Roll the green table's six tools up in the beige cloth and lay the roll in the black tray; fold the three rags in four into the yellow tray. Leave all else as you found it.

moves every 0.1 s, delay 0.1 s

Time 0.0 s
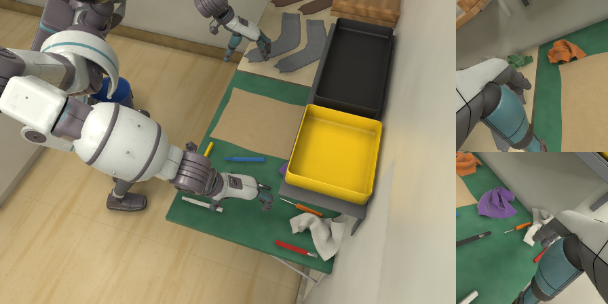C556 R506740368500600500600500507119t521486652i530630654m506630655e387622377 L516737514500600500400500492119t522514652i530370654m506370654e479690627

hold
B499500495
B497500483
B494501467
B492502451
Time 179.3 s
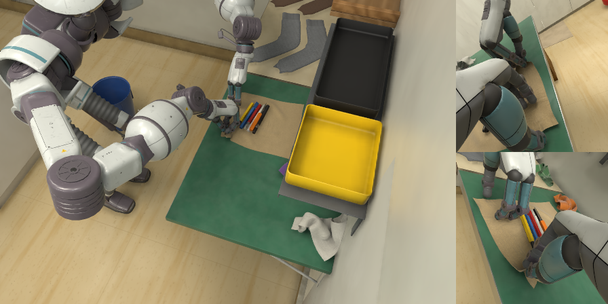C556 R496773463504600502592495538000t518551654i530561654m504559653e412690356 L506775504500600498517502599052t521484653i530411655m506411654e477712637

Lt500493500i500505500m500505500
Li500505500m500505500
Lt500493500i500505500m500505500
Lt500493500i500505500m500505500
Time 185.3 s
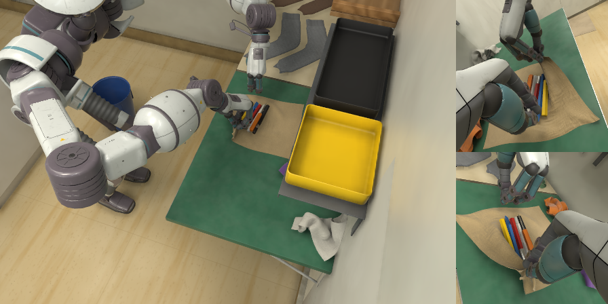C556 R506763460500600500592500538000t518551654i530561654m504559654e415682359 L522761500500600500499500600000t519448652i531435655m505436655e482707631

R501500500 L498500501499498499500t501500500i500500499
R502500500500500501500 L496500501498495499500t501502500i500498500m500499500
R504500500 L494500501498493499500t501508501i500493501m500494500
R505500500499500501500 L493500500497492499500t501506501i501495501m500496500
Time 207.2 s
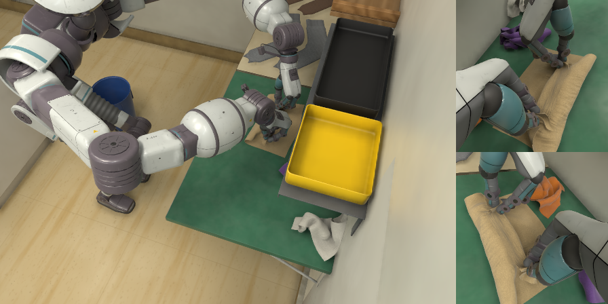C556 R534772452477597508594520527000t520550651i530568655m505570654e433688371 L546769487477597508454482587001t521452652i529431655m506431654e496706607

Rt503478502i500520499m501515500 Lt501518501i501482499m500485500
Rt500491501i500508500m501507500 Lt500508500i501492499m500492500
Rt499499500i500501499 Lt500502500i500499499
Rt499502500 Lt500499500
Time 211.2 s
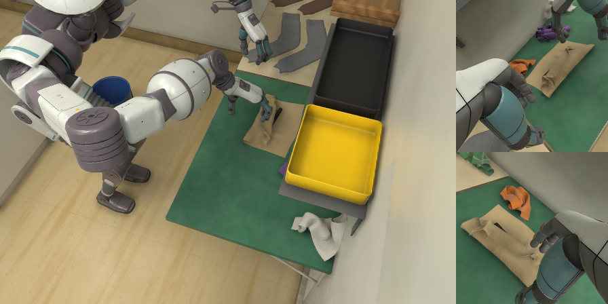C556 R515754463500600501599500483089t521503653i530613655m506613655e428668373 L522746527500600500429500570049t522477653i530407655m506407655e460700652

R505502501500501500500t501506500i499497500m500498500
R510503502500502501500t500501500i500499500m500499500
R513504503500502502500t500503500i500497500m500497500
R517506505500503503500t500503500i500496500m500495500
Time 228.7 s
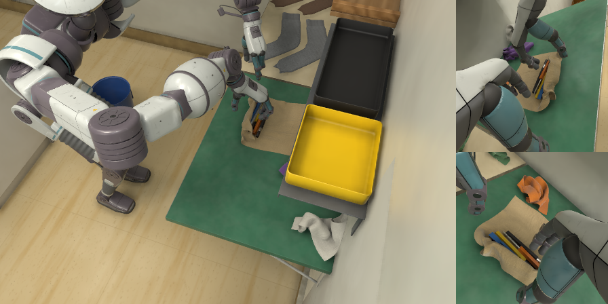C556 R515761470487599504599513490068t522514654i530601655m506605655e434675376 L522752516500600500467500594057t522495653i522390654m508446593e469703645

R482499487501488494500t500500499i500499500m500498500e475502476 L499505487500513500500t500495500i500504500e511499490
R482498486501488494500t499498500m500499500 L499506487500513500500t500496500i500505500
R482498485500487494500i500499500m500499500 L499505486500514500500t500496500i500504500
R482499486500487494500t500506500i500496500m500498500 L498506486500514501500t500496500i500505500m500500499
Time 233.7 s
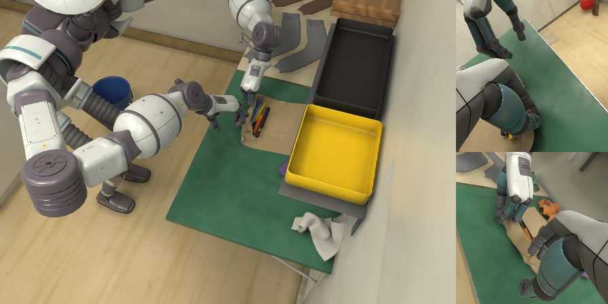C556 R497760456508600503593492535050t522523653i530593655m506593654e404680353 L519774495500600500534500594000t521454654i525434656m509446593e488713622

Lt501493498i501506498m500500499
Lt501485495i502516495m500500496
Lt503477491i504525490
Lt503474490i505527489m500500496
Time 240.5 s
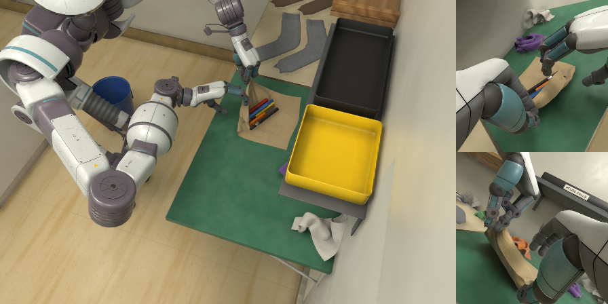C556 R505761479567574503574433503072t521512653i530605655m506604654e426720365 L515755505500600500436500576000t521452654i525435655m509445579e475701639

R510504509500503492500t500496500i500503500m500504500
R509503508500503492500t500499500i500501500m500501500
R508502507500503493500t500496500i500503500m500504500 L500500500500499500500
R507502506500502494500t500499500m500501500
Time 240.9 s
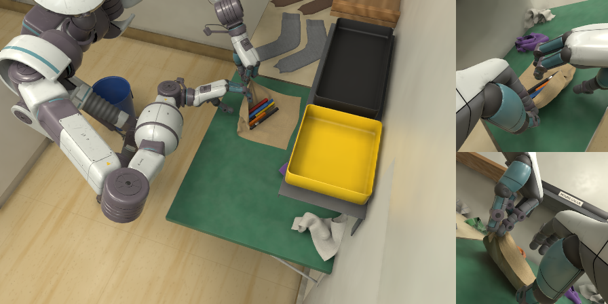C556 R509762482575566500566425500077t521509653i530607655m506607654e431726370 L515755505500600500436500576000t521452654i525435655m509445579e475701639

R506502504500502496500t500496500i500504500m500503500
R504501502500501497500m500502500
Rt500498500e503499503
hold
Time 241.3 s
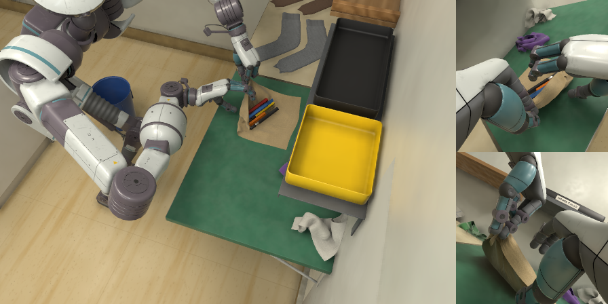C556 R511762483578562498562422499084t521506653i530610655m506610654e433728372 L515755505500600500435500576000t521452654i525435655m509445579e475701639

hold
hold
R501501500500500499500
R503503501500500498500
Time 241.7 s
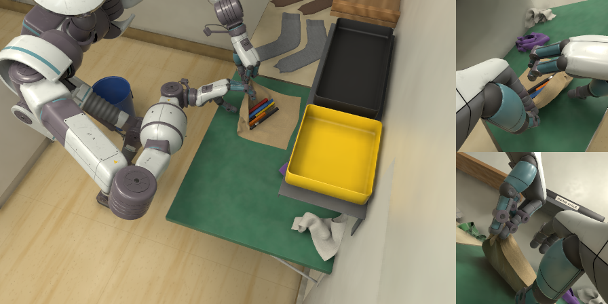C556 R511762483579562498562421499084t521506653i530611655m506610654e433728372 L515755505500600500435500576000t521452654i525435655m509445579e475701639

R504504502500500498500
R505503502500500498500
R507501501
R508500501
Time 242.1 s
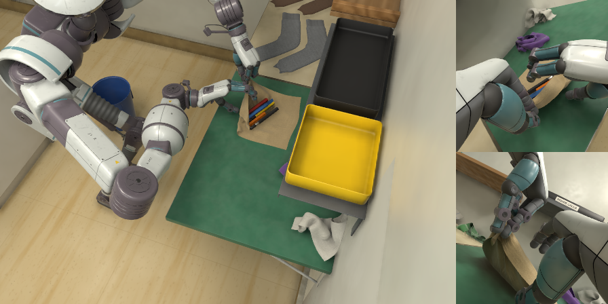C556 R513763484580560498560420499084t521506653i530611655m506610654e434730373 L515755505500600500435500576000t521452654i525435655m509445579e475701639

R510500501
R511500500e504496504
R511500500
R510500500
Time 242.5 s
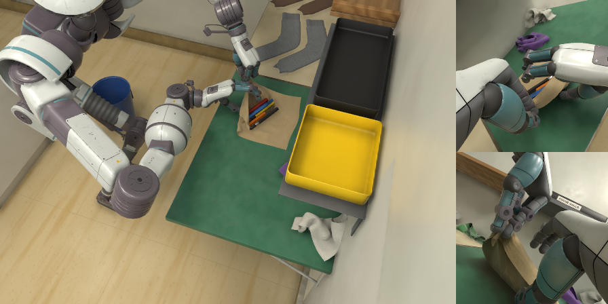C556 R517763484580559498559420499084t521506653i530611655m506610654e435729374 L515755505500600500435500576000t521452654i525435655m509445579e475701639

R508500500
R506500500t500502500i500498500m500498500
R503499500i500499500m500499500
Rt500509500i500495500m500497500
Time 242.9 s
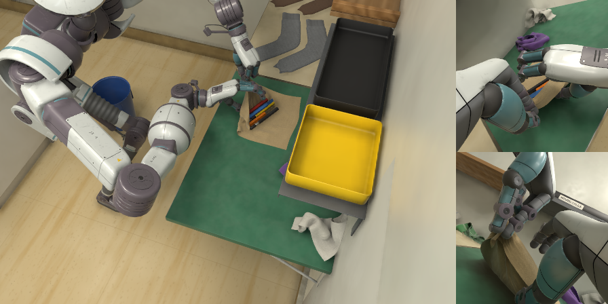C556 R521763484580560498559420499083t521506653i530610655m506610654e436729375 L515755505500600500435500576000t521452654i525435655m509445579e475701639

R500497500t500502500i500498500
R500497500t500504500i500495500m500495500
R499496500500500501500t500502500i500498500m500499500
R499496500t500510500i500493500m500497500
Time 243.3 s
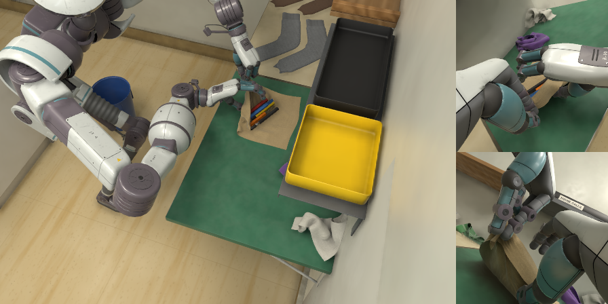C556 R521762484580560498560420499075t521511653i530606655m506606654e436728375 L515755505500600500435500576000t521452654i525435655m509445579e475701639

R500495500500500501500t500499500i500499500m500499500e502493500
R500495500500500501500t500501500i500496500m500495500 Le500495499
R499495501500500502500t500502500i500496500m500495500
R499496501t500504500i500495500m500495500
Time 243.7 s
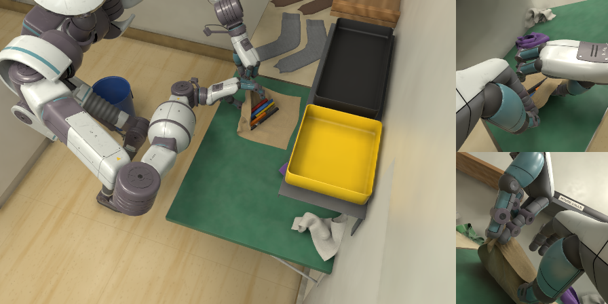C556 R520760484579561498561421499069t521513653i530602655m506603654e436726375 L515755505500600500435500576000t521452654i525435655m509445579e475700639

R499497500500500502500t500504500i500495500m500495500 L499500500
R500496500500500502500t500504500i500495500m500495500
R500496500500500503500i500495500m500495500
R499497500500500503500t500504500i500495500m500495500 L500500500
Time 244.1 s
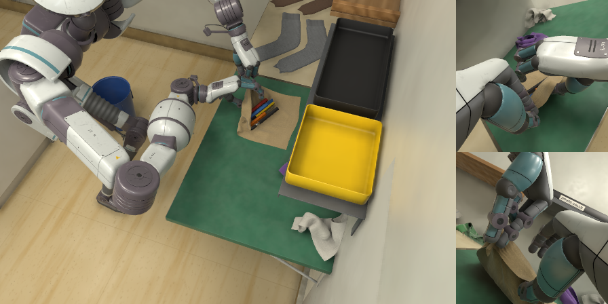C556 R520759484577563498563423499057t521518653i530596655m506597654e436724374 L515755505500600500435500576000t521452654i525435655m509445579e475700639

R499497500500500504500t500504500i500496500m500495500
R500496500500500504500t500504500i500496500m500495500
R500496500501500504500t500504500i500496500m500495500
R500497500501500503500t500504500i500495500m500495500
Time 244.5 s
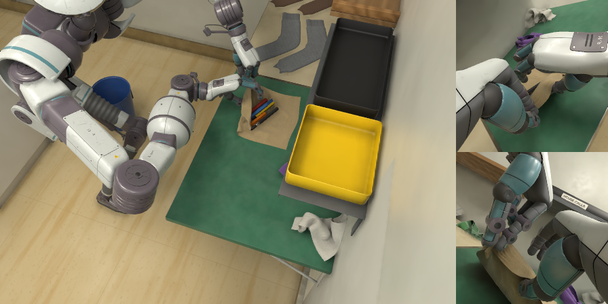C556 R520758484574567498567426499047t522523653i530590655m506591654e436722374 L515755505500600500435500576000t521452654i525435655m509445579e475700639

R500498500500500502500t500505500i500496500m500496500
Rt500505500
R499500500500500501500t500502500m499500500
Rt500507499i500495499m500498500
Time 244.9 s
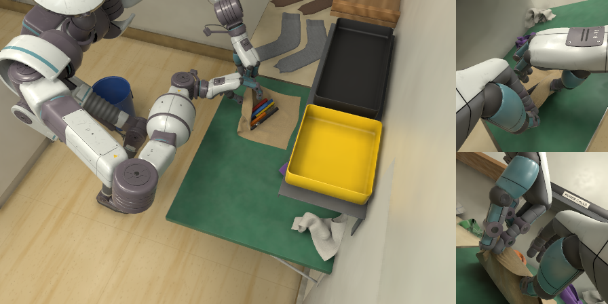C556 R520757484572569498569428498038t522528654i530586655m506586654e436721374 L515755505500600500435500576000t521452654i525435655m509445579e475700639

R500500500t500502500i500499500m500499500
Rt500503500i500498500
Rt500499500i500503500
Ri500502500
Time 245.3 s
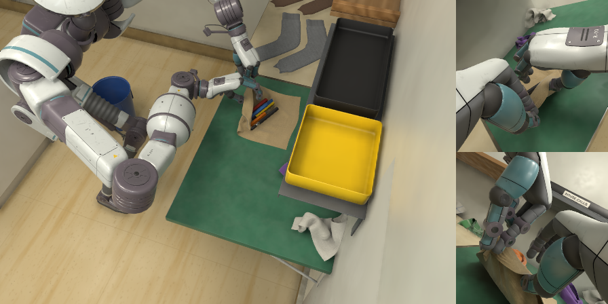C556 R520757484572570498570428498034t522530653i530585654m506585654e436721374 L515755505500600500435500576000t521452654i525435655m509445579e475700639

R499501500t500503500i500497500m500497500
R499502500t500505500m500495500
R498503500
R498504500t499505500i500495500m500495500e501499501
Rt499504500i500495500m500495500
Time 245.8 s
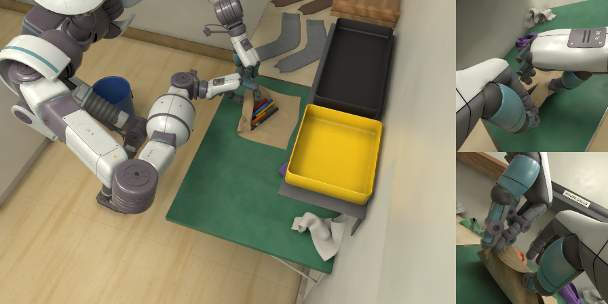C556 R519758484572570498570428498025t522535653i530581655m506580654e436722374 L515755505500600500435500576000t521452654i525435655m509445579e475700639

Rt500504500m500495500
R500501500t500504500i500495500m500495500
Rt500504500i500495500m500495500
Rt500504500i500495500m500495500
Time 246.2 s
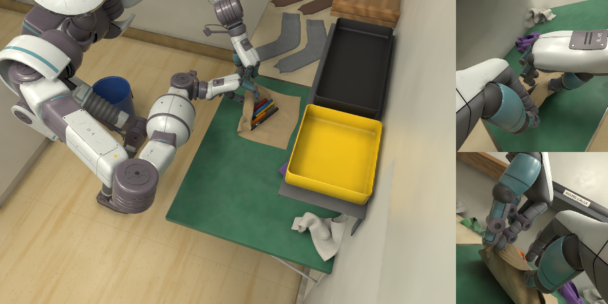C556 R519759484572570498570428498014t522540653i530574655m506574654e436722374 L515755505500600500435500576000t521452654i525435655m509445579e475700639

Rt500505500i500495500m500495500
Rt500505500i500495500m500495500
Rt500505500i500495500m500495500
Rt500505500i500494500m500495500
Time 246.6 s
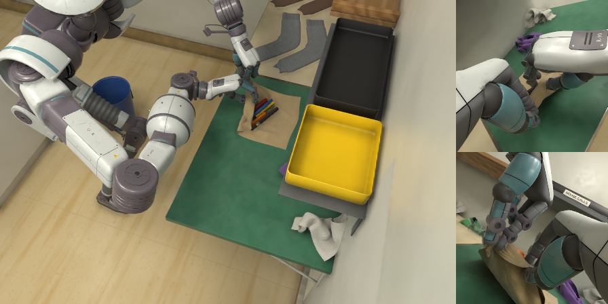C556 R519759484572570498570428498003t522545653i530569655m506568655e436722374 L515755505500600500435500576000t521452654i525435655m509445579e475700639

Rt500505500i500494500m500495500
Rt500506500i500494500m500495500
Rt500507500i500494499m500495500
Rt500509499
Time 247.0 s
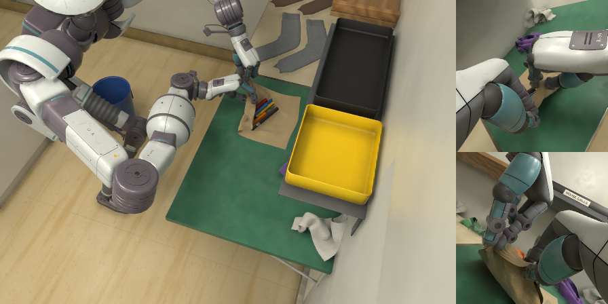C556 R519759484572570498570428498000t522547655i530566656m506562655e436722374 L515755505500600500435500576000t521452654i525435655m509445579e475700639

Rt500512496i499490496m500497498
Rt501521492i499484494m501494496
Rt503529488i498478491m501491495
hold
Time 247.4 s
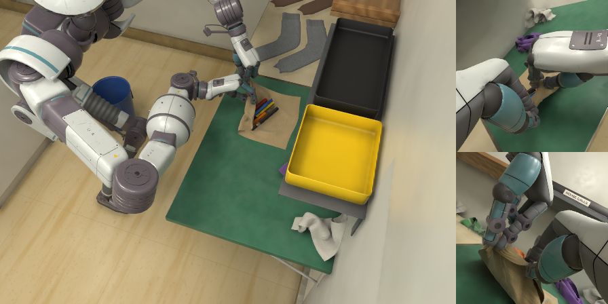C556 R519759484572570498570428498000t522549654i533564656m506561654e436722374 L515755505500600500435500576000t521452654i525435655m509445579e475700639

Rt502528489i496480492
Ri491485493
hold
Ri492484493
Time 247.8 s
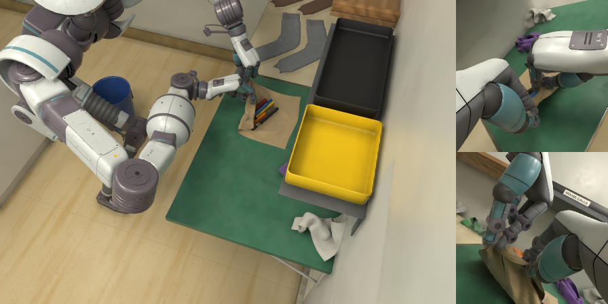C556 R519759484572570498570428498000t522552654i533564655m506560654e436722374 L515755505500600500435500576000t521452654i525435655m509445579e475700639

Ri496481492
hold
hold
Ri492484493
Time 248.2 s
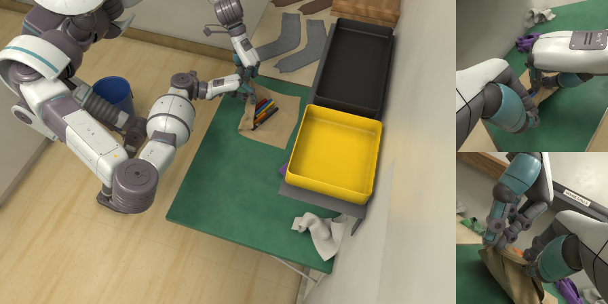C556 R519759484572570498570428498000t523552654i538562655m506560654e436722374 L515755505500600500435500576000t521452654i525435655m509445579e475700639

hold
hold
R500500499i495482492 L501500501
R501500498i496481492 L502501501
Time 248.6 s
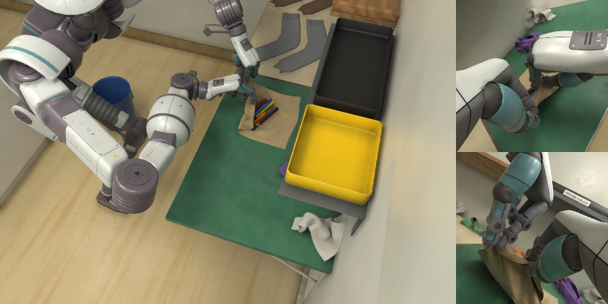C556 R519759484572570498570428498000t521552653i532564655m506560654e436722374 L515755505500600500435500576000t521452654i525435655m509445579e475700639

R502500498 L503502502
R503500498500500501500 L503502502
R504500497499500502500 L504502502500501499500
R505500496499499505500 L506502502499502499500
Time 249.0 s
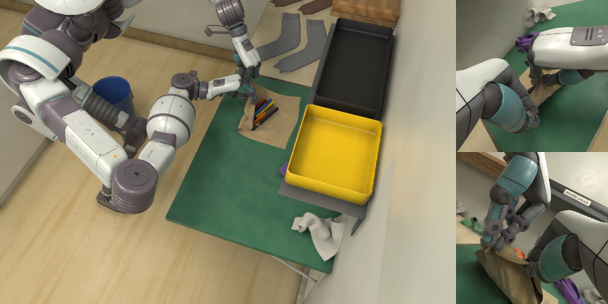C556 R520759484571571499571429498000t520552653i528565656m506561654e436721373 L516756505500600500436500577000t520452654i525435655m509445579e475701639

R507500496499498508500 L508502502497503498500
R509500495500498510500 L509502502496504497500
R510499495500498512500e499479497 L509503502496505497500
R510500494499498515500e500474498 L510503502496505497500
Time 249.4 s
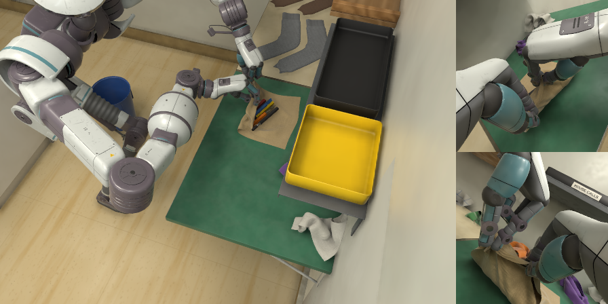C556 R522759483561579501579439501000t520552653i528566656m506561654e435716372 L520757505503600495441506580000t520452654i525435655m509445579e473702640

R511499494499497516500e500472499 L511503502495506497500
R512500494499497517500 L512503502495506497500
R513500494499497518500 L512504502495506497500
R513500494499497518500 L512504501496506496500
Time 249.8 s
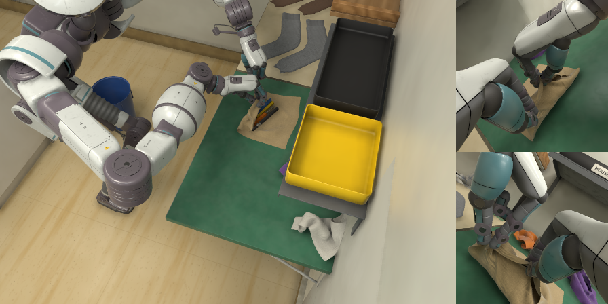C556 R526760481540591501591460505000t520552653i528566656m506561655e436705372 L524758505506599488449513585000t517451653i525435655m509445579e472704642

R512500494499498517500 L512503501496506496500
R512500495499498516500e506477508 L512503501496506497500
R512500495499499516500 L512504501497505498500
R512501495499499515500 L512504501497504499500
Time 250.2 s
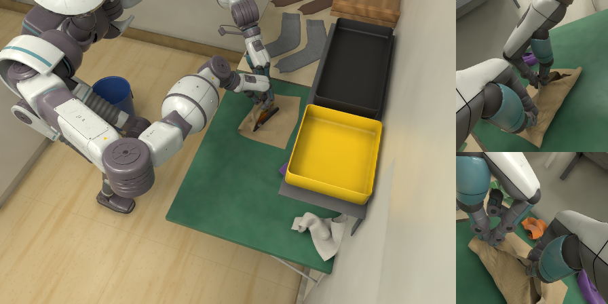C556 R530761480518598501598482508000t520553653i528566656m506561655e438697375 L529760504509598482457520588000t515449653i525435655m509445579e471706643

R512503495499500514500 L512504500498504499500
R513503494499500514500 L512505500498504499500
R513504494499501515500 L512505500499504499500
R513506494499501515500e513492517 L513505500499503500500
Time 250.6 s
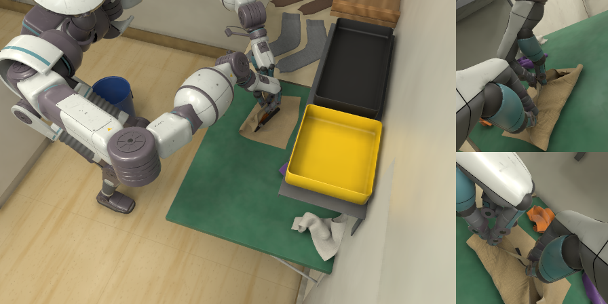C556 R533762478498600501600502508000t520553653i528566656m506561655e443694381 L533762503508597479463522590000t515449653i525435655m509445579e472707641

R514507494498501515500e514496518 L514505500499503500500
R514508493498501515500e515501519 L513506500499503499500
R514509493499500515500e515504520 L513506500499503499500e505502495
R514509493499501515500 L513506500499503499500e505501494
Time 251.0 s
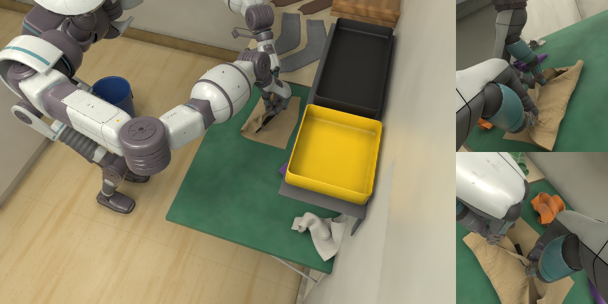C556 R538765477477597499597523506000t520553653i528566656m506561655e449694388 L538764502508597477467524592000t512447652i526437655m509445579e475709639

R513508494499501514500 L512505500499503499500t511478492i504525489e504503495
R512508495498501513500 L511506501499503500500e504505495
R511508495498500512500 L510505500499503500500e503504497
R509508495499500510500 L509505500500502499500t511479492
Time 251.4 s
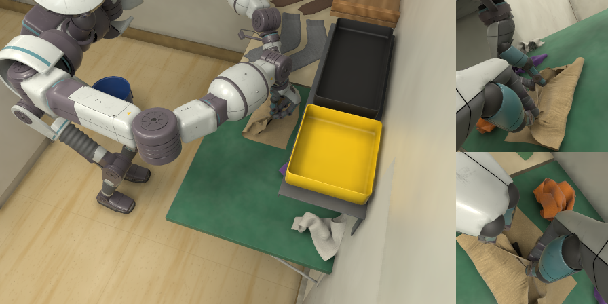C556 R542768475459591498591541505000t520553653i528566656m506561655e455696397 L542766502507597476472525593000t514441650i527445652m509444579e477710637

R508506498500500508500 L507504499500502499500t510483494
R506503498499501506500 L505503499
R504502499499501504500 L503502499500501500500
R502501500499500502500 L502501500t508507503i497489503m500501504
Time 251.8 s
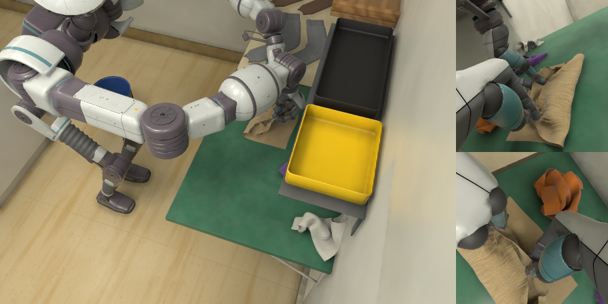C556 R544770474450587498587550504000t520553653i528566656m506561655e458698403 L545768501507597475474526593000t513441650i528446652m509444579e478711636

L501500500m500501508
Lm500501510
Lt510492498i500505498m500500502
Lt509497499i501501500m500500496
